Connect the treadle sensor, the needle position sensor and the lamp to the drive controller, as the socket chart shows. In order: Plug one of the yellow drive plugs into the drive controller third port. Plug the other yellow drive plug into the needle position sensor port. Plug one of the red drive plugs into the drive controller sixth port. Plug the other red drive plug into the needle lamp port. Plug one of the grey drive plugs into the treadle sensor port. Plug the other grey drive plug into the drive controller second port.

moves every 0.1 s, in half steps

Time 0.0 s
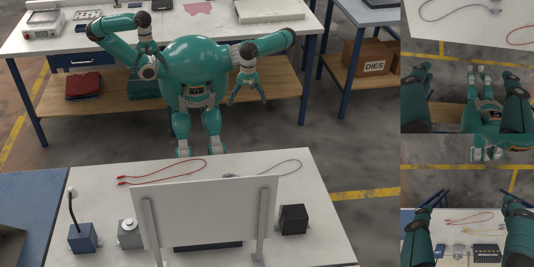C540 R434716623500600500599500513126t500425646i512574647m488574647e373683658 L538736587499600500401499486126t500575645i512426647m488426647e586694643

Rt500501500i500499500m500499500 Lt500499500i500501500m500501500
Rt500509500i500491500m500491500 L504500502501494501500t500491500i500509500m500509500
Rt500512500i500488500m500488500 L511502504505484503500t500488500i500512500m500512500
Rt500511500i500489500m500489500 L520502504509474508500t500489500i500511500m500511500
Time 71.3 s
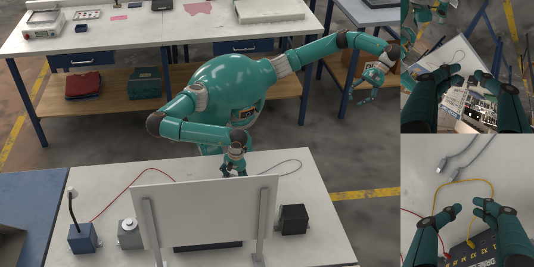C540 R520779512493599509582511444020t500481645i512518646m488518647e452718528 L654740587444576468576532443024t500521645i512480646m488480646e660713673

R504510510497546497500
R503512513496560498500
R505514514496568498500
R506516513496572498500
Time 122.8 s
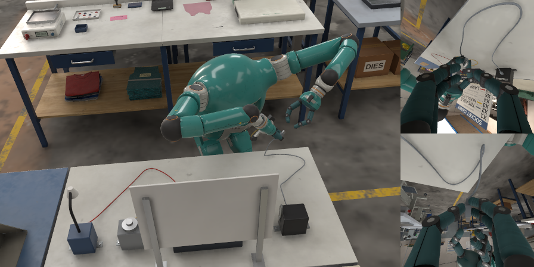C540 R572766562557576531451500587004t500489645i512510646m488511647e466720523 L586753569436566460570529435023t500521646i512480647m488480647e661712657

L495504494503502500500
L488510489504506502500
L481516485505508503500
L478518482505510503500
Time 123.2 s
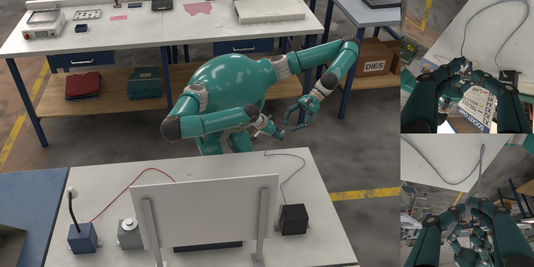C540 R572766561557576531451500587004t500489645i512510646m488511647e466720523 L583756567433566465566532432023t500521646i512480647m488480647e661712652

L477520483503508503500
L478520487501502501500
L483516493
L488510495
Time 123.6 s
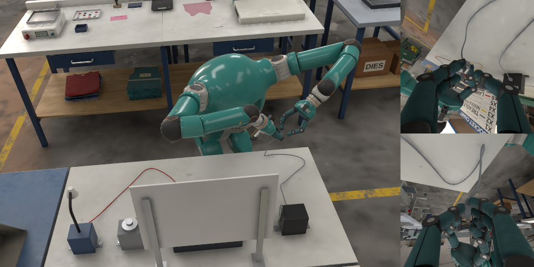C540 R572766562557576531451500587004t500489645i512510646m488511647e466720523 L579759564432565468565533431023t500521646i512480647m488480647e660713645

hold
hold
L500500500
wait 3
Lt500497500i500503500m500503500
Lt500495500i500505500m500505500
Lt500495500i500505500m500505500
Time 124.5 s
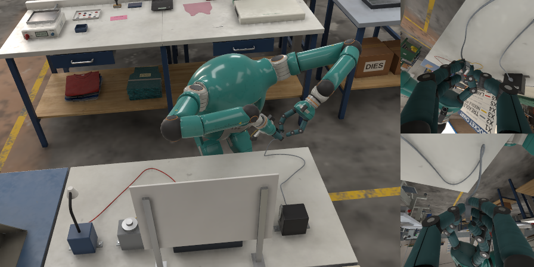C540 R572766562557576531451500587004t500489644i512510646m488511647e466720523 L578760564432566467565533431019t500518646i512482647m488482647e660713644

Lt500495500i500506500m500505500
Lt500495500i500506500m500505500
Lt500495500i500506500m500505500
Lt500495500i500506500m500505500
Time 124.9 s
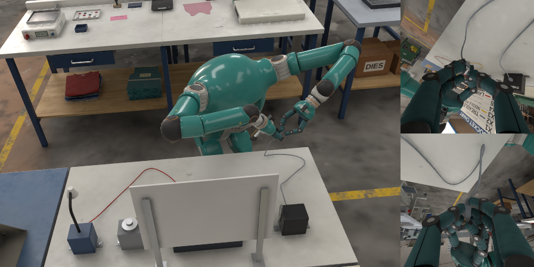C540 R572766561557576531451500587004t500489644i512510646m488511647e466720523 L578760564432566467565533431007t500512646i512488647m488488647e660713644

Lt500495500i500506500m500505500
Lt500495500i500501499m500505500
Lt500497499i500504498m500502499
Lt500487493i500513494m500509495
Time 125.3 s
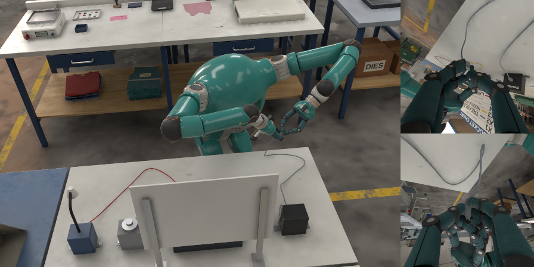C540 R572766562557576531451500587004t500489644i512510646m488511647e466720523 L578760564432566467565533431000t500508646i512489647m488493647e660713645

Lt500481488i500520491m500514492
Lt500486492i500516493m500509495
Ri500478489 Lt500490495i500515494m500504499
Rt500521488i500483491m500482491
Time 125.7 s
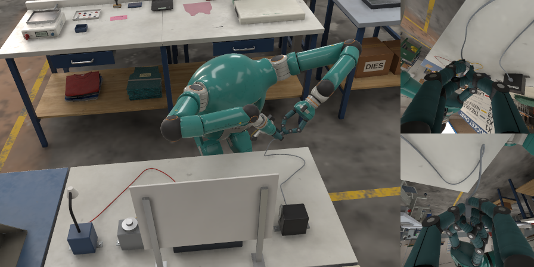C540 R572766562557576531451501587004t500490644i512510646m488512647e466720523 L578760564432566468565533431000t500506644i512490647m488499643e660713644

Rt500506497i500496497m500495497
Rt500492501i500508500m500506500
Rt500489501i500510500m500509500
Rt500488501i500511500m500509500
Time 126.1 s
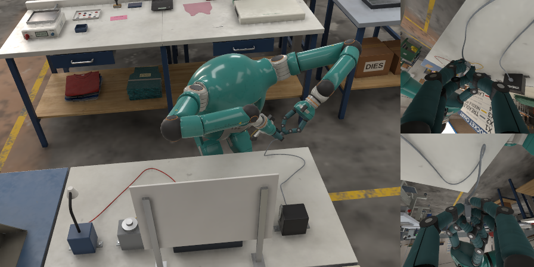C540 R572766561557576531451501587015t500484645i512515646m488516647e466720523 L578760564432566468565533431000t500507644i512491647m488499644e660713644

Ri500506500m500505500
Rt500498500
Rt500501500
Ri500499500 L500500500495506497500
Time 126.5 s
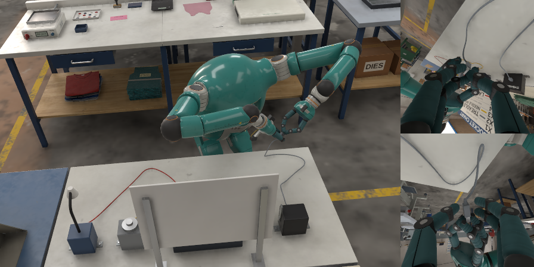C540 R572766562557576531451500587027t500477645i512521646m488521647e466720523 L578760564432566467565533431000t500507644i512491647m488499644e660713644

L500500500486514494500
L499500501476524491500
L500500503470532487500
L500500503464536484500
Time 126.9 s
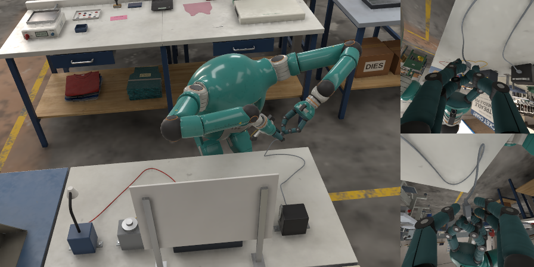C540 R572766562557576531451500587025t500478645i512520646m488521647e466720523 L578760564431565468554516417000t500507644i512491647m488499644e661715644

L500500503461538483500e501504501
L500500503459540483500
L499498501459540483500
L500498503461538483500
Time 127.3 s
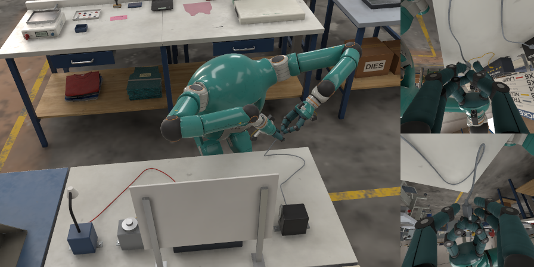C540 R572766562557576531451500587025t500478645i512520646m488521647e466720523 L578760565430564469527483405000t500507644i512491647m488499644e662716644

L500500503461538483500
L499500501460540482500
L499500501460540482500
L500498503464536484500
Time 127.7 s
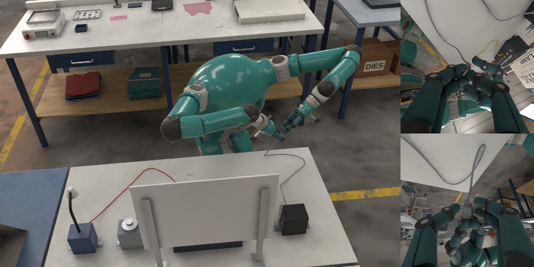C540 R572766562557576531451500587025t500478645i512520646m488521647e466720523 L578760565430565470495454411000t500507644i512491647m488499644e662719644

L500498503470530487500
L500500500475524490500
L500500500483516493500
L500500500492510497500
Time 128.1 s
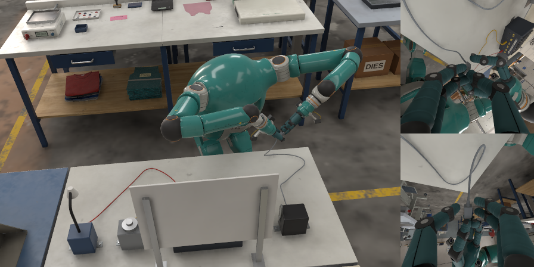C540 R572766562557576531451500587025t500478645i512520646m488521647e466720523 L578759565430565471475439424000t500507644i512491647m488499644e663721644

L499500501496504498500
hold
hold
hold
Rt500505500i500496500m500495500
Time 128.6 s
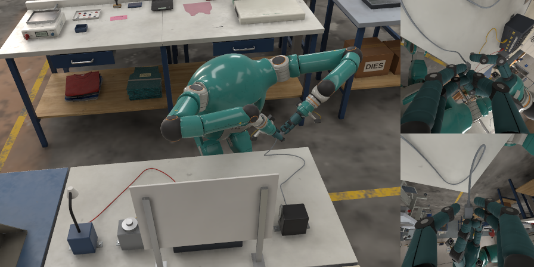C540 R572766562557576531451500587025t500478645i512520646m488521647e466720523 L578759566430565471474438426000t500507644i512491647m488499644e663721644

hold
Rt500505500m500495500
Rt500505500i500496500m500495500
Rt500505500i500496500m500495500
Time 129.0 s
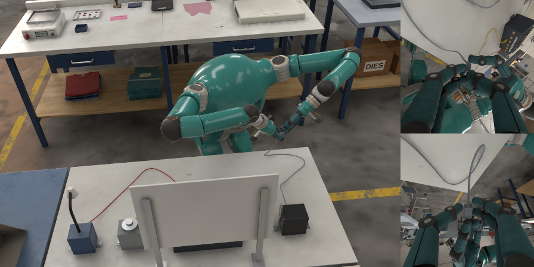C540 R572766562557576531451500587015t500484645i512516646m488516647e466720523 L578759566430565471474438426000t500507644i512491647m488499644e663721644

Rt500505500m500495500 Lt500491496i500515493
Rt500499500i500496501m500500499
Ri500496500m500500499
Rt500499499i500495500
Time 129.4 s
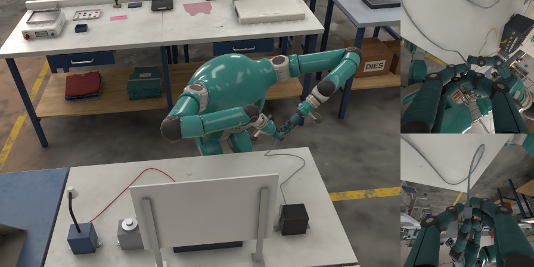C540 R572766562557576531451500587012t500485646i512512647m488515647e466720523 L578759566430565471474438426000t500507645i512491647m488499644e663721644

Ri500494500
Rt500503499i500498499m500498499
Rt500514494i500491495m500490496
Rt500525488i500483491m500482492
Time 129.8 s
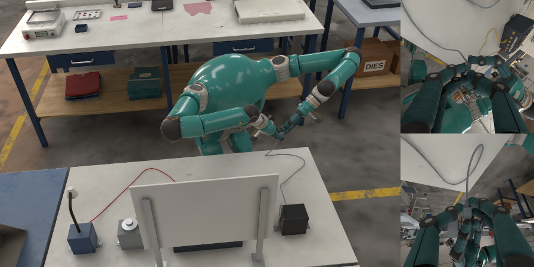C540 R572766562557576531451500587009t500486645i512509646m488514646e466720523 L578759566430565471474438426000t500507645i512491647m488499644e663721644

Rt500528484i500479489m500478490
Rt500526486i500480490m500480491
Rt500519490i500485493m500484494
Rt500518491m500485494
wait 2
Lt500494498i500509496m500502499
